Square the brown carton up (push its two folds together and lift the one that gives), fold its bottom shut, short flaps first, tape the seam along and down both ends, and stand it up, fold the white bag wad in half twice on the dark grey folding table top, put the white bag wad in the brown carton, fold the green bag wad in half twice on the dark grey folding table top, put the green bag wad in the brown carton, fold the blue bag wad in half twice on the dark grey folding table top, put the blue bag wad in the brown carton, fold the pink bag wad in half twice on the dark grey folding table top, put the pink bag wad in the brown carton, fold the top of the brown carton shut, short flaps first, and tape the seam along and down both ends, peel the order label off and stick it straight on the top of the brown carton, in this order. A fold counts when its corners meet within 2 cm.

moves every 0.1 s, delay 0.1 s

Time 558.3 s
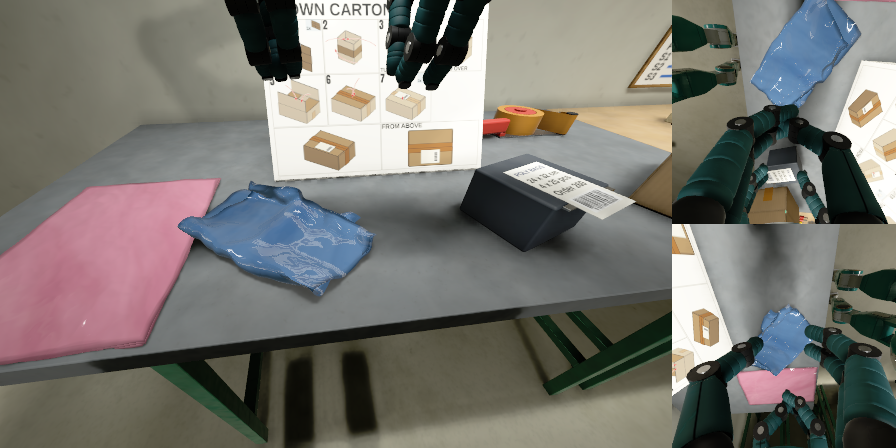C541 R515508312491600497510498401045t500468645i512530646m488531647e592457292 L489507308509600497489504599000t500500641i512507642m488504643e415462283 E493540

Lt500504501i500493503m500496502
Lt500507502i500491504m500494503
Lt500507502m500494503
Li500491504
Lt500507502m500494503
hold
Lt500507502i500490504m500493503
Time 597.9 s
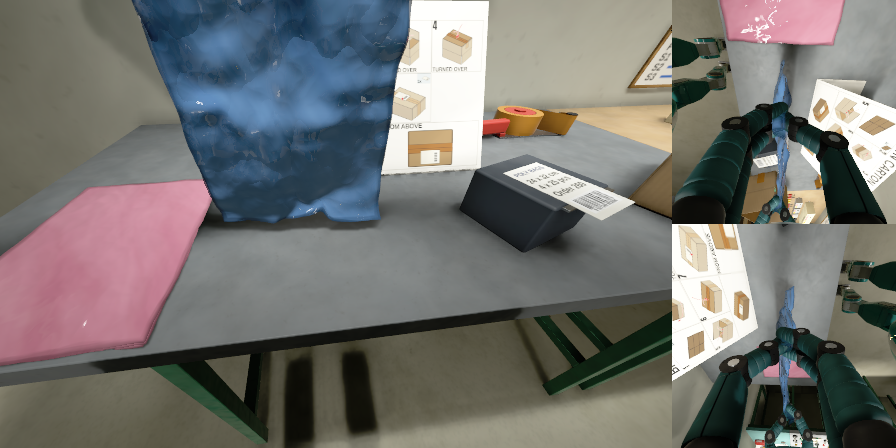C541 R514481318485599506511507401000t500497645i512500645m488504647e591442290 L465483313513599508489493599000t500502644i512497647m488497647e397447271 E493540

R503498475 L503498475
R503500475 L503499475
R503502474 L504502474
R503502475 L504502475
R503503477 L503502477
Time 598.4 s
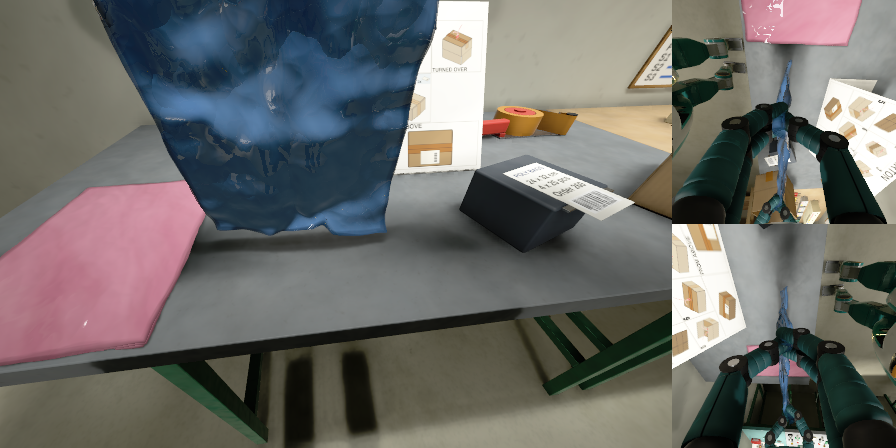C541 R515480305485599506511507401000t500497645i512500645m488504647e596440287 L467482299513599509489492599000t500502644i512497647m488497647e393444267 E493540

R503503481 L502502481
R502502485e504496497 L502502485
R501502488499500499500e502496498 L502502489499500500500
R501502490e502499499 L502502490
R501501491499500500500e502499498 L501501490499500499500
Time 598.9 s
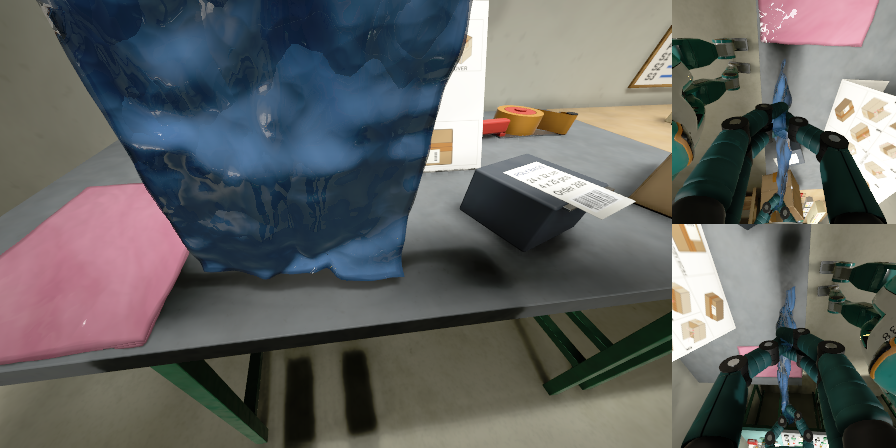C541 R516481295485599505511507401000t500497645i512500645m488504647e598439285 L468483290513599508489493599000t500502644i512497647m488497647e391444266 E493540

R502502490 L501503490498500499500
R501502492 L501502492
R501501496
R500500499
R500500500
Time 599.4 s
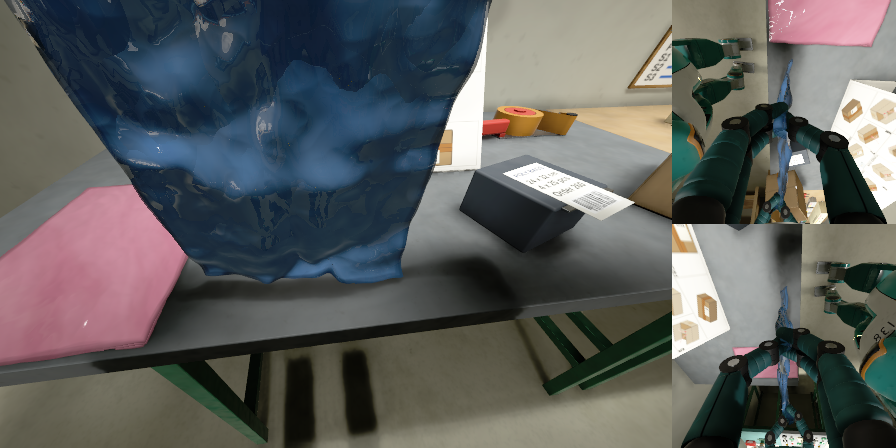C541 R517482291485599504511506401000t500497645i512500645m488504647e599439284 L468484285513599507489495599000t500502644i512497647m488497647e390444265 E493540

hold
hold
hold
hold
hold
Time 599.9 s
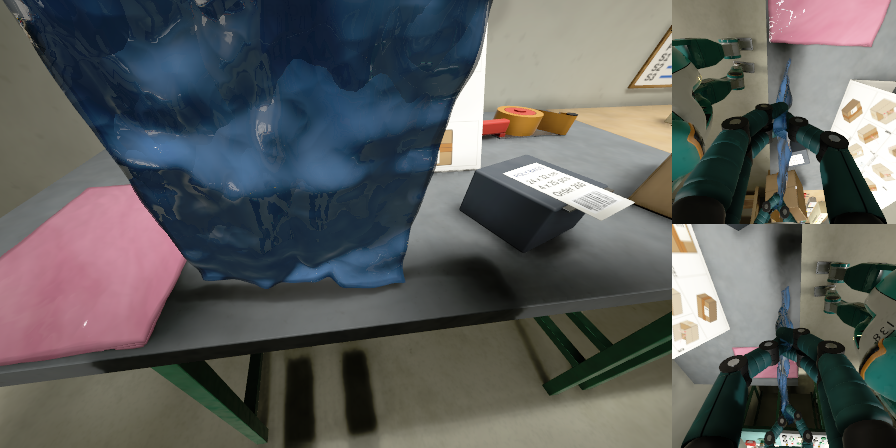C541 R517482291485599504511506401000t500497645i512500645m488504647e599439284 L468484285513599507489495599000t500502644i512497647m488497647e390444265 E493540

hold
hold
hold
hold
hold
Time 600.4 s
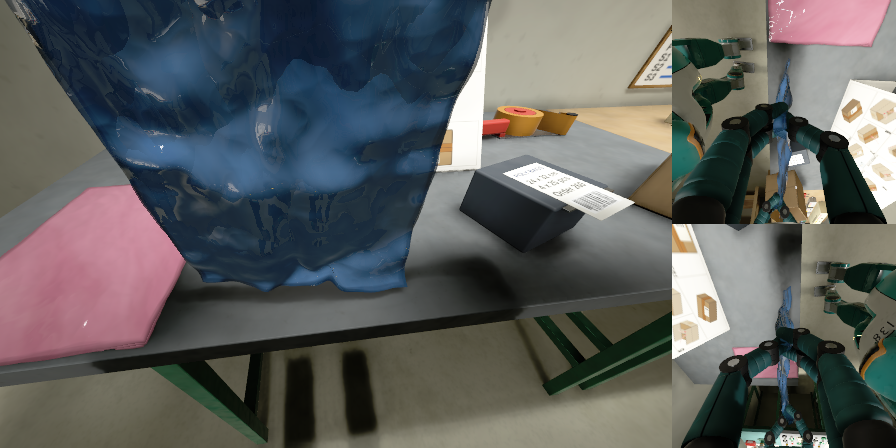C541 R517482291485599504511506401000t500497645i512500645m488504647e599439284 L468484285513599507489495599000t500502644i512497647m488497647e390444265 E493540

R500501501 L500501501
R499504508499500500500 L499505508
R498508516 L498509516499500500500
R497510521498500499500 L497511521
R497510523 L497511522498500500500e503507505
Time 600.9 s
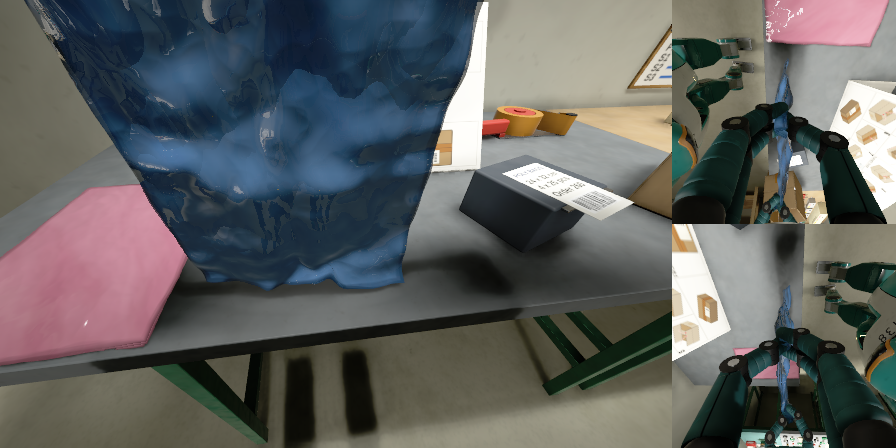C541 R516484294485599503511505401000t500497645i512500645m488504647e599441285 L468486289513599506489495599000t500502644i512497647m488497647e390446266 E493540

R497509525498500500500 L496510525498500500500e504505505
R497509527498500500500 L496509527498499500500
R497510527499500500500 L496510527
R497512526499500500500 L496513526499500500500
R497514524e492506505 L497515523
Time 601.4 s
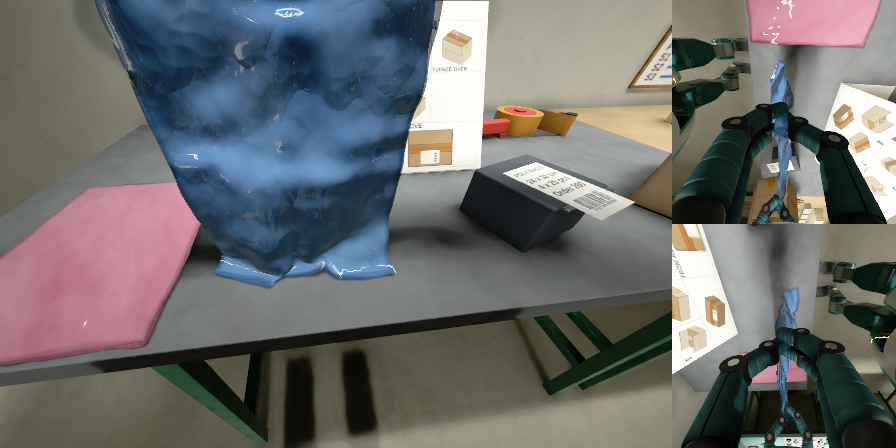C541 R515489308486599499511501401000t500497645i512500645m488504647e595446289 L466492302513599502489499599000t500502644i512497647m488497647e393450269 E493540

R497515522 L497516521
R498516520 L497516520
R498518520 L497518520
R498519519 L497519519
R498518518 L497519518
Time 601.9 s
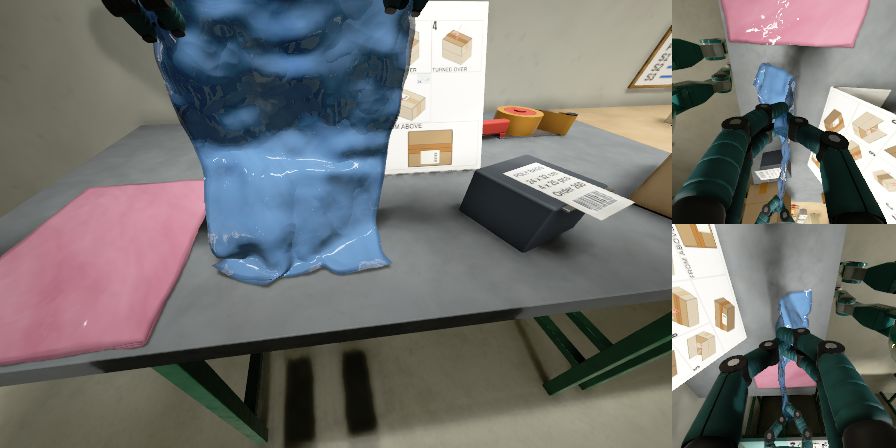C541 R514498320486599498511500401000t500497645i512500645m488504647e591451292 L465500314514599501489500599000t500502644i512497647m488497647e396455272 E493540

R498519518 L497519517
R498519518 L498519517
R498518516 L498519516
R498517515 L498518515
R498517515 L497517514
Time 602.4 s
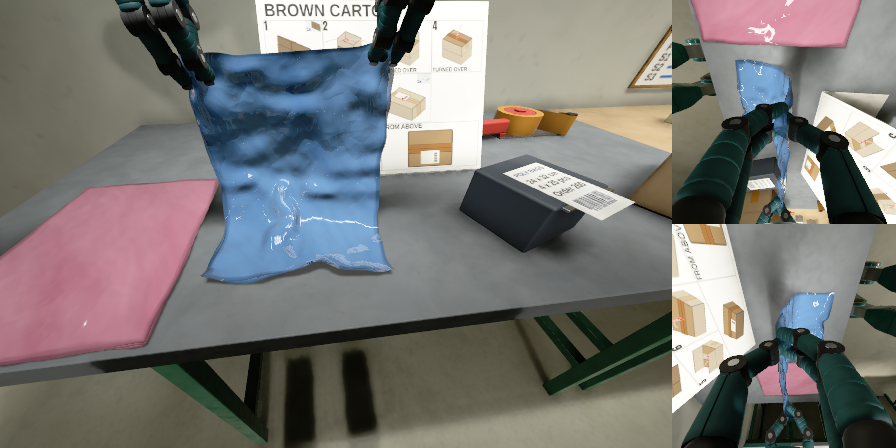C541 R513508329486599499511500401000t500497645i512500645m488504647e587457294 L464511324514599502489500599000t500502644i512497647m488497647e399461275 E493540

R498516515 L497516515
R498517515 L498517515
R499516514 L498516513e507504504
R500510508 L499510508
R500502503
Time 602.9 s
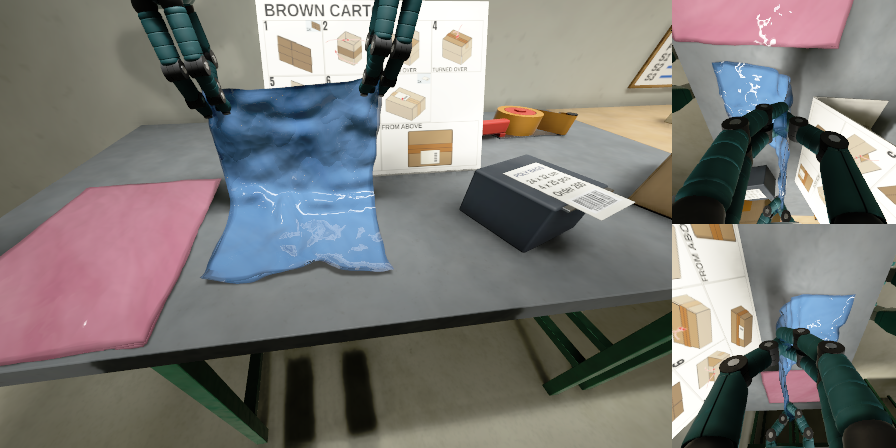C541 R511517337486599499511500401000t500497645i512500645m488504647e583462296 L463520332514599501489500599000t500502644i512497647m488497647e403466277 E493540

hold
hold
hold
hold
hold
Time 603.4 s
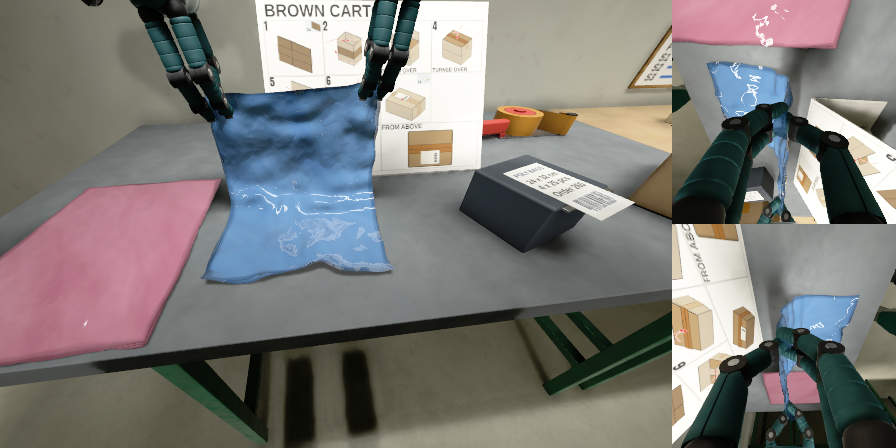C541 R511518338485599499511501401000t500497645i512500645m488504647e582462296 L463521332514599502489500599000t500502644i512497647m488497647e403466277 E493540

hold
R501505498 L500504498
R501510495e503501500 L500509495
R501513490 L500511491
R501511486502500500500 L500510487502500500500
R502510480503500500500 L501509482503500500500
R502510475503500500500 L502510478503500501500
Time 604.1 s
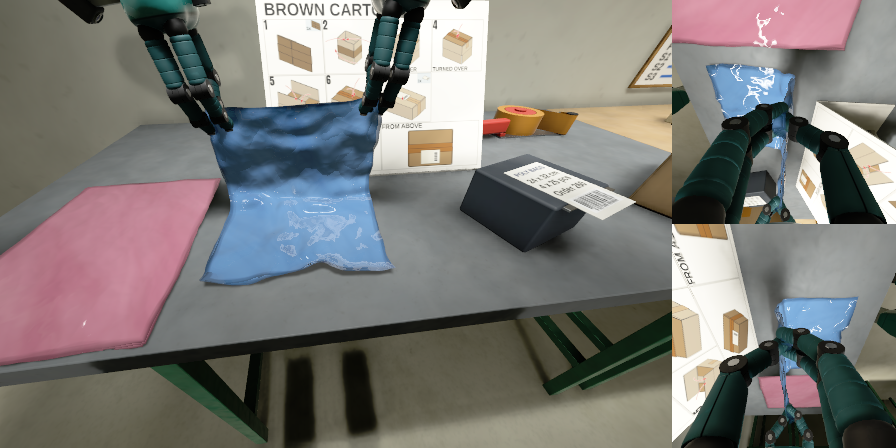C541 R512523334485599500511502401000t500497645i512500645m488504647e585463295 L463524329514599503489498599000t500502644i512497647m488497647e401467276 E493540

R502511473504500500500 L502511477504500501500
R502512474504500501500 L501513477504500500500
R502514476504500501500 L501513479504500500500
R502516477504500500500 L501514480504500501500
R502517478504500500500 L501515481505500501500
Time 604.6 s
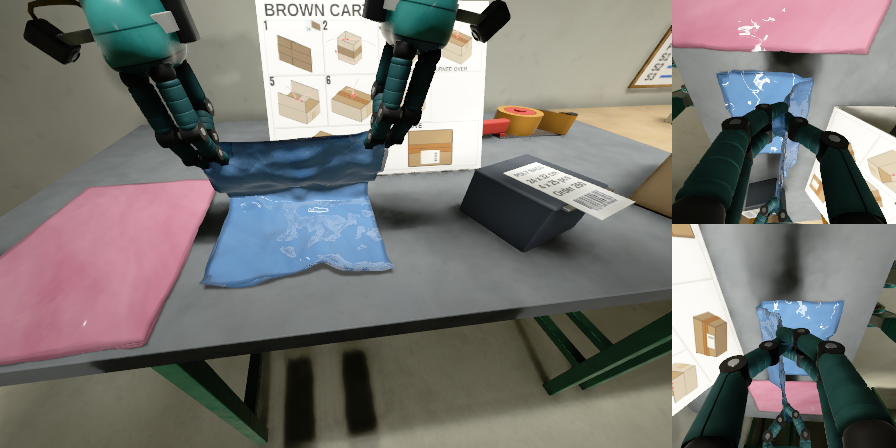C541 R512529321484598508510509401000t500498645i512500645m488504647e593466292 L464531317513599511489491599000t500502644i512497647m488497647e393470271 E493540

R502518479504500500500 L501517482505500500500
R501518481504500500500 L501517484504500500500
R501520483504500500500e504507498 L500517485504500500500
R501520484504500501500 L500517487504500500500
R501521485504500501500 L500517488504500501500
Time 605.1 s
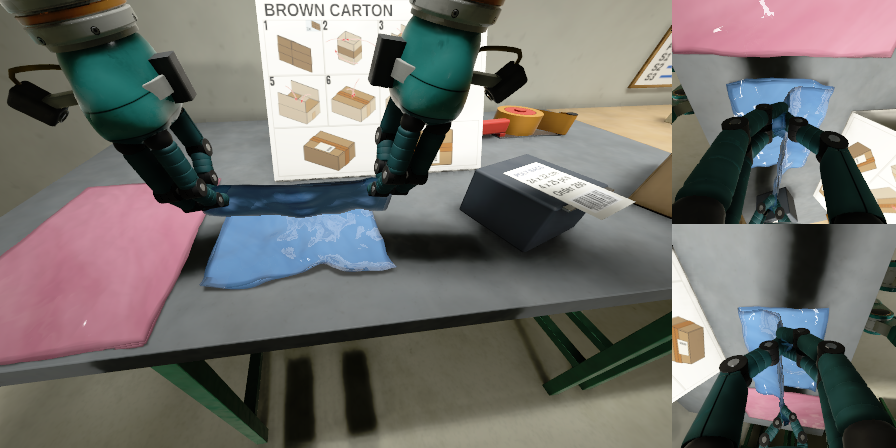C541 R513539310484597516511517402000t500498645i512500645m488504647e596470290 L464540308512597519489482598000t500501644i512497647m488497647e389475267 E493540

R501520488504500500500 L500516490503500501500
R501517491503500500500 L500514492503500500500
R501514493502500500500 L500512494502500500500
R501513495502500500500 L500510495502500500500
R500512496502500500500 L500510496502500500500
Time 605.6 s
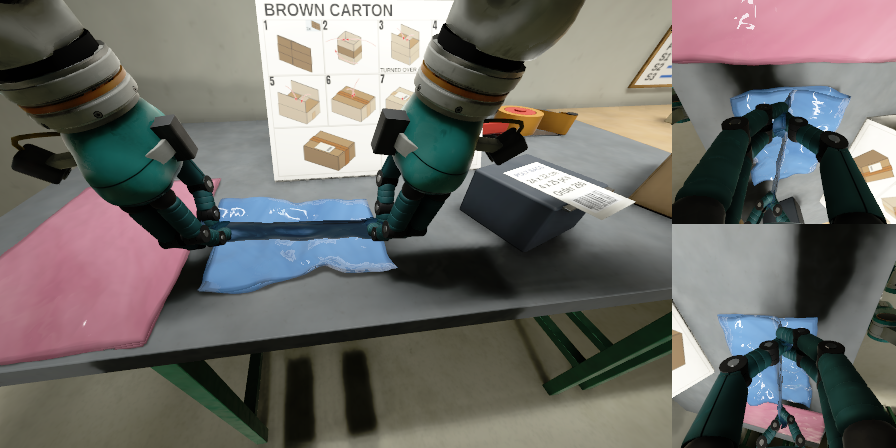C541 R513548304483596521510523403000t500498645i512500645m488504647e597476289 L464547303511596524489477597000t500501644i512496648m488497647e388480264 E493540

R500511496502500500500 L499509496
R500507497 L500505498501500500500
L500502499
hold
hold
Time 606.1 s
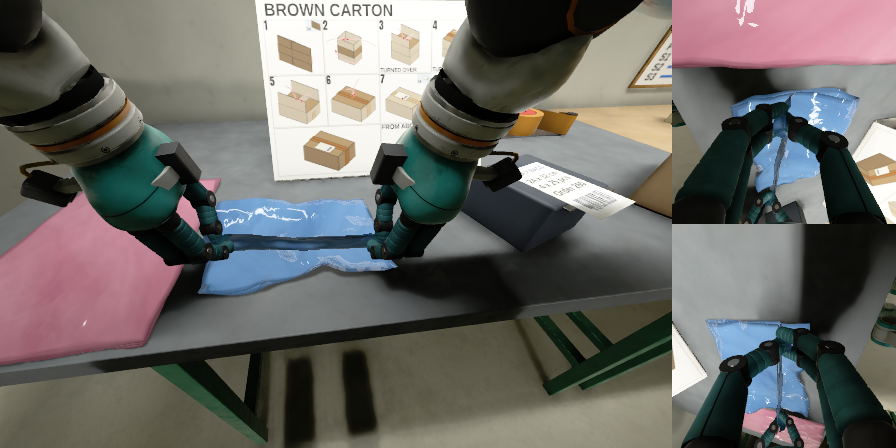C541 R513553302483596524510526404000t500498645i512500645m488504647e597480289 L464551301511596527490474596000t500501644i512496648m488497647e387483264 E493540

R500489508498500500500 L498490506498499500500
R499479516496500500500 L498481513496499500500e502482506
R498474519495500499500 L497477516496500500500
R497475518495500499500 L497478514495500500500
R497476520495500499500 L497478515495500499500
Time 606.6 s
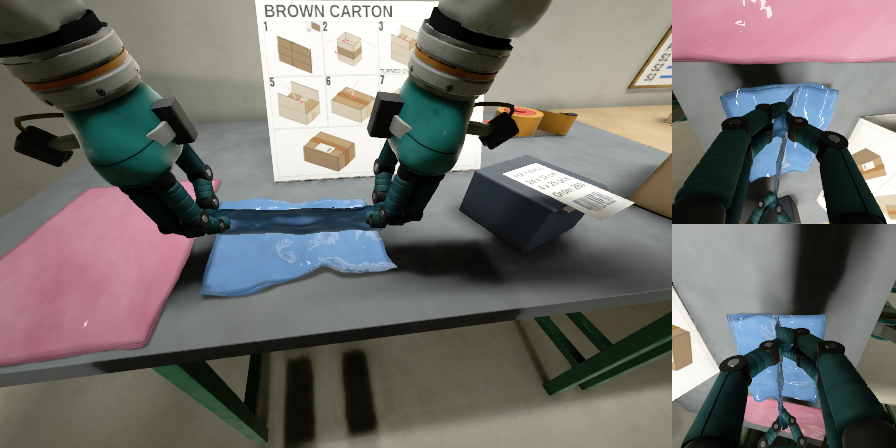C541 R513545308484597519510520403000t500498645i512500645m488504647e596474290 L463544306511597522489479597000t500501644i512496648m488497647e388477265 E493540

R497476523495500499500 L498477517495500499500
R496478525495500499500 L497479519495500499500
R496480526495500500500 L497480520495500499500
R496481527495500500500 L497480521495500499500
R496480527495500499500 L497481520495500500500
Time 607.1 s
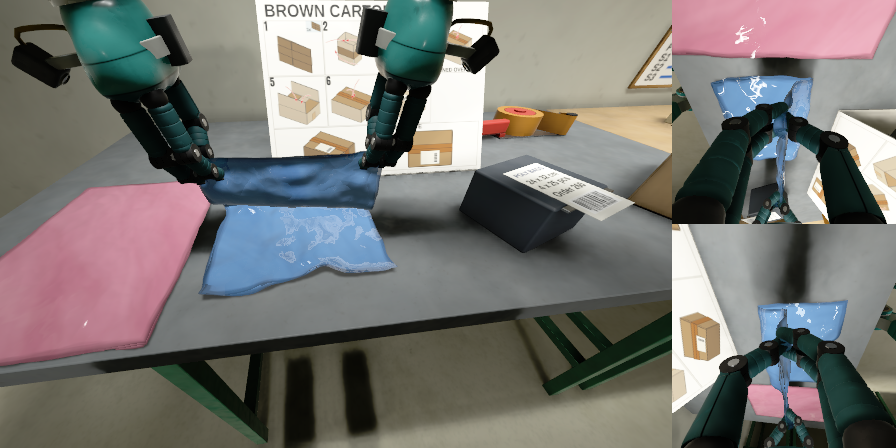C541 R511533321484598509511511401000t500498645i512500645m488503647e592467292 L462532316513598513489489599000t500501644i512496648m488497647e391471269 E493540

R496484521496500499500 L498485516495500500500
R497487516497500500500 L498487512496499499500
R498489513497500500500 L498488510497499499500
R498488513497500499500 L498489510497500500500
R498489513497500499500 L498490510497500500500
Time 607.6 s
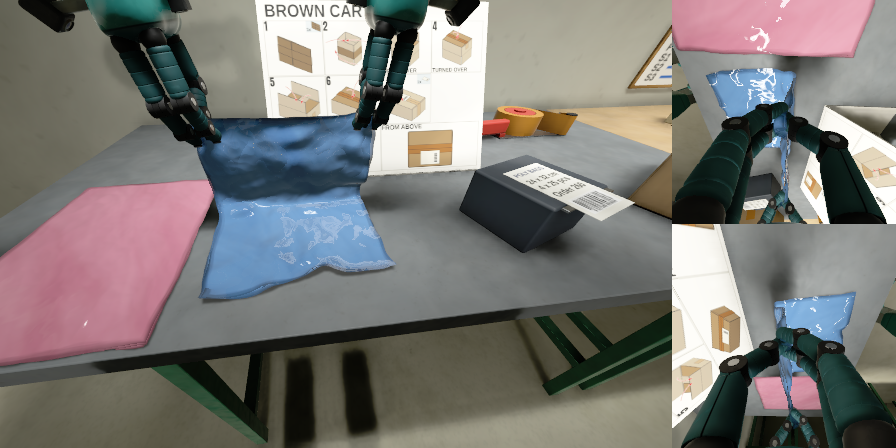C541 R509525331485599502511503401000t500498645i512499645m488503647e585464295 L461524324514599505489497599000t500502644i512497647m488497647e396467272 E493540

R498490512 L498491509498500500500
R499494508499500500500 L499494505499500500500
L500497502
hold
hold
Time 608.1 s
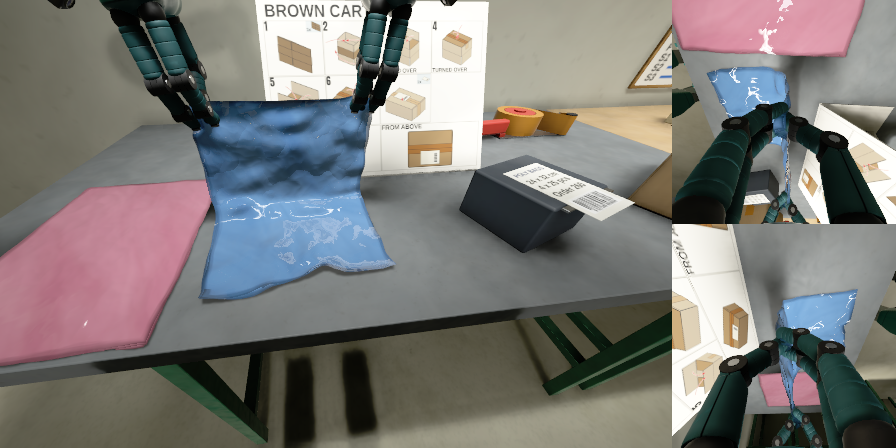C541 R509521335486599499511500401000t500498645i512499645m488503647e581463296 L461521327514599502489500599000t500502644i512497647m488497647e398466274 E493540

hold
hold
hold
R499501493501496500500 L499500490501496500500
R498504487502493500500 L498501481502493500500
R499506483503493500500 L499502477503493500500
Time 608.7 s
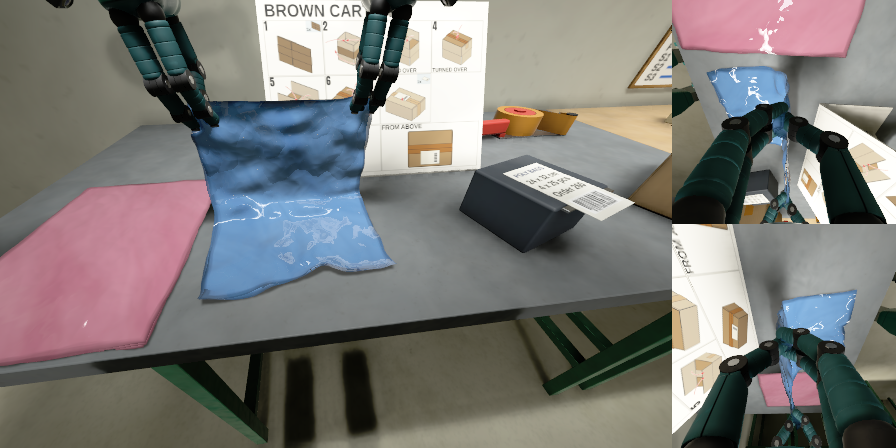C541 R508522334486599499513501401000t500498645i512499645m488503647e582463296 L460521325513599503487499599000t500502644i512497648m488497647e397465273 E493540

R501508482503494501500 L501505477504495501500
R503510482503497501500e514501496 L503509478504497501500
R504513481504499501500e514501496 L504511479503499501500e491501493
R505514481504500501500 L504512479503500501500e493501494
R505515480503500501500 L505513480504500501500e494504495
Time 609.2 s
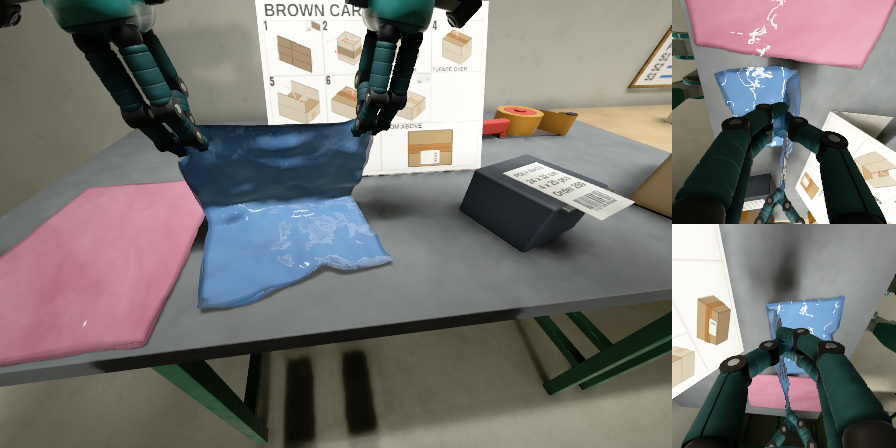C541 R509526325484599505521508403000t500498645i512499645m488503647e588464294 L461525313512599510479492597000t500501644i512496648m488497647e390466269 E493540

R505516480503500501500 L505516480503500500500e495507495
R506518480503500500500 L505518480503500500500
R505517482504500500500 L504517482504500501500
R504519483503500501500 L504519484504500501500
R504519485504500501500 L504519486503500501500
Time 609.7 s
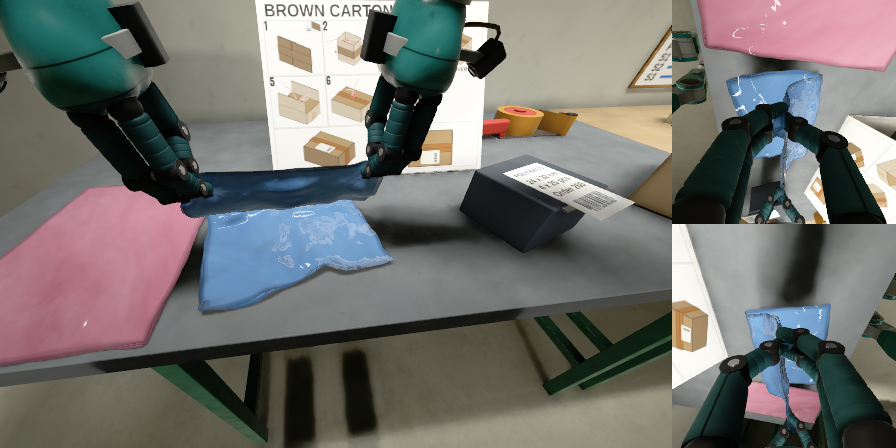C541 R511534315483598510521514403000t500498644i512499645m488503646e594468291 L463532304511598517479486597000t500501644i512496648m488497647e388470266 E493540

R504520486504500501500 L503520488503500501500
R503520488504500501500 L502521489504500501500
R503519490504500501500 L502521490504500501500
R502516492 L501516493503500500500
R502512495502500500500 L501512496502500500500
